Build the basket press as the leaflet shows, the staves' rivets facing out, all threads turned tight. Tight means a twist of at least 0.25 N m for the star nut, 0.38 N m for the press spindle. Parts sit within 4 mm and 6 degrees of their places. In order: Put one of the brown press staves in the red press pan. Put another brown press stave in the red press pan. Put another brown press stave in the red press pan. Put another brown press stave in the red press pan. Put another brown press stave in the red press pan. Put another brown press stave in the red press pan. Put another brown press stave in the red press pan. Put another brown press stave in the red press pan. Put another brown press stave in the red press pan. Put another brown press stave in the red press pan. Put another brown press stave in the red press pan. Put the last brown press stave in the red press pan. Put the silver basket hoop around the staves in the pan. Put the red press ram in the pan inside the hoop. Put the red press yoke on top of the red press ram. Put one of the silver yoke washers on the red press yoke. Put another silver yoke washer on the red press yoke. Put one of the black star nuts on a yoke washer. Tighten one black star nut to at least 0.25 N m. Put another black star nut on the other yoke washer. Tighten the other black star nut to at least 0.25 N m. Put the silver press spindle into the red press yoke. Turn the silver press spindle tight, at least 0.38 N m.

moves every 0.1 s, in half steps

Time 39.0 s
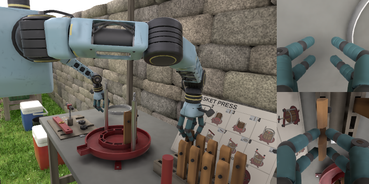C512 R553579436500600500419500442007t519488631i519512632m481512631r481488631e515495375 L443604589516597520562474574026t519521631i519479631m481479631r481521631e384506538

R497424498
R493402505500492500500
R477402528499462502500e497458510
R456420558499426502500e496466535
R435444585497390501500e495476562
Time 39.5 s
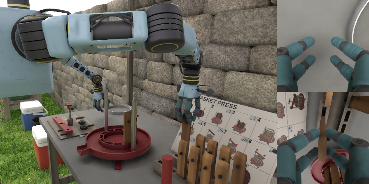C512 R549562442500600500435500424007t519488631i519512632m481512631r481488631e514488375 L443604588516597520562474574026t519521631i519479631m481479631r481521631e384506538

R422462605497368501500
R415474613497356501500
R411480615499352502500
R410484614499350502500
R408486613499348502500
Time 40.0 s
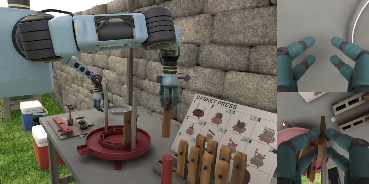C512 R532557465500600498530498405007t519488631i519512632m481512631r481488631e512486392 L443604589516597520562474574026t519521631i519479631m481479631r481521631e384506538

R404490611500348500500
R399494608500348500500
R398498606500348500500
R394500601500348500500
R391506586500348500500
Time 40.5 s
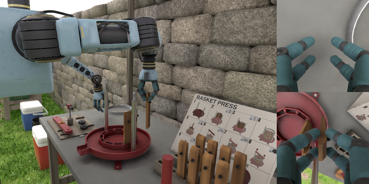C512 R512556488502600498598497482007t519488631i519512632m481512631r481488631e504489412 L443604589516597520562474574026t519521631i519479631m481479631r481521631e384506538

R390514564501352498500e456508558
R397522531501370498500
R413524503503396499500
R443522491502434501500
R472518489
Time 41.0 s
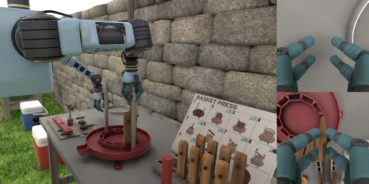C512 R494561494504600501583496555007t519488631i519512632m481512631r481488631e499490418 L443604589516597520562474574026t519521631i519479631m481479631r481521631e384506539

hold
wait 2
R499498497500500500500
hold
hold
R503502490502498501500
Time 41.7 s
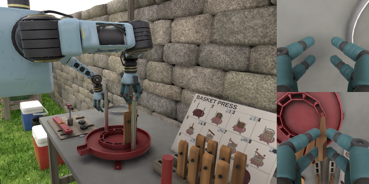C512 R494562494504600501582496557007t519488631i519512632m481512631r481488631e499491418 L443604589516597520562474574026t519521631i519479631m481479631r481521631e384506538

R506506485503496502500
R506516485
R504524489
R501530494500498500500
R500530496
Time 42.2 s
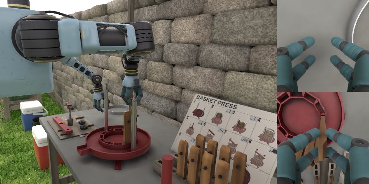C512 R495565492503600502581496559007t519488631i519512632m481512631r481488631e501493416 L443604589516597520562474574026t519521631i519479631m481479631r481521631e384506538

R499522497
hold
hold
hold
hold
hold
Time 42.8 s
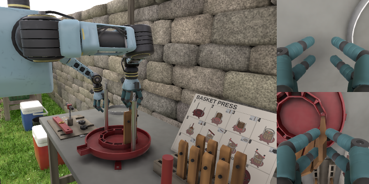C512 R495568492503600502580496559007t519488631i519512632m481512631r481488631e500494416 L443604589516597520562474574026t519521631i519479631m481479631r481521631e384506538

R499510497
R501522498
R501524498
R501520498t500503499i500495498m500496499r500504499
Rt500501500i500498500m500499500r500501500
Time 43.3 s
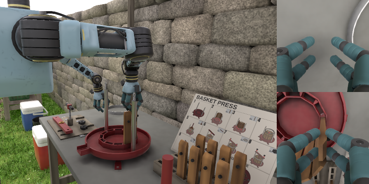C512 R495572492503600502580497559007t519488631i519512632m481512631r481487631e500496417 L443604589516597520562474574026t519521631i519479631m481479631r481521631e384506538

Rt500499500i500501500m500501500r500499500
Rt500497500i500503500m500503500r500497500
R500500496499500502500t500495500i500505500m500505500r500495500
Rt500494500i500506500m500506500r500494500
Rt500496500i500504500m500504500r500497500
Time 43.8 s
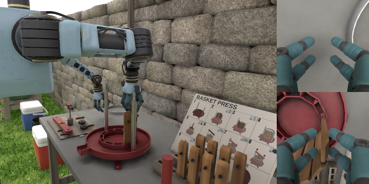C512 R495573492502600501580497559019t519482631i519517632m481517631r481482631e500497417 L443604589516597520562474574026t519521631i519479631m481479631r481521631e384506538

Ri500502499
R498498496i500500499
R496490495
R494476494
R497444494
R500418491500506500500t500501500
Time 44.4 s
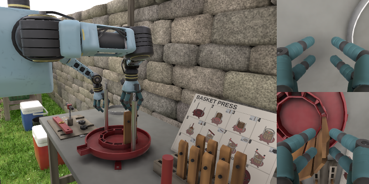C512 R494569492502600501580497559020t519481631i519518631m481518631r481482631e500495417 L443604589516597520562474574026t519521631i519479631m481479631r481521631e384506538

R514418471500530500500
R532436447500560500500
R554466418500594500500
R568490396499618502500
R575504384501632503500e545480401
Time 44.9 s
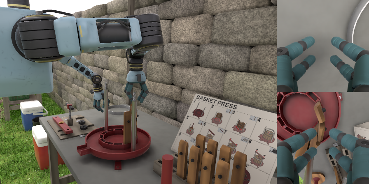C512 R502558481503600501598497519019t519482631i519518631m481518631r481482631e507488405 L443604589516597520562474574026t519521631i519479631m481479631r481521631e384506538

R575510380501638503500e540488398
R574512379499640502500e532488396
R572516378499640502500
R571518375499640502500
R571518375499640502500
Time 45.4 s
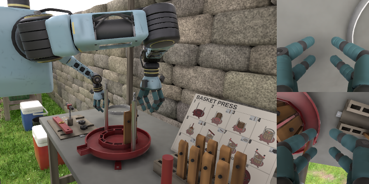C512 R517561457501600500571499429019t519482631i519518631m481518631r481482631e514485383 L443604589516597520562474574026t519521631i519479631m481479631r481521631e384506538

R570520374499640502500
R570520374500640500500
R570522374500640500500e490504400
R569522376500640500500
R568524377500638500500
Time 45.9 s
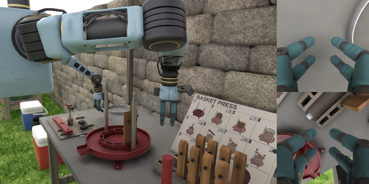C512 R531565431500600500479500402019t519482631i519518631m481518631r481482631e513487360 L443604589516597520562474574026t519521631i519479631m481479631r481521631e384506538

R565524385500632500500
R554520404498608499500
R540514430498580499500
R523508460498546499500
hold
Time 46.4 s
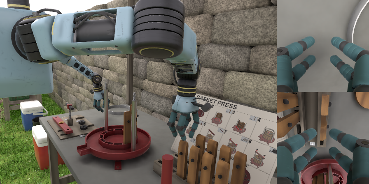C512 R541569413500600500420500440019t519482631i519518631m481518631r481482631e509490348 L443604588516597520562474574026t519521631i519479631m481479631r481521631e384506538

R502500492500508500500
hold
hold
hold
R498516499
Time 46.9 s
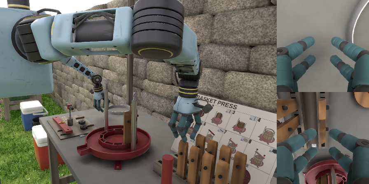C512 R542569413500600500418500443019t519482631i519518631m481518631r481482631e509490347 L443604588516597520562474574026t519521631i519479631m481479631r481521631e384506539

R498532499
R498548499500498500500
R498554499
R498548499
R497538498t500506500i500495500m500494500r500506500
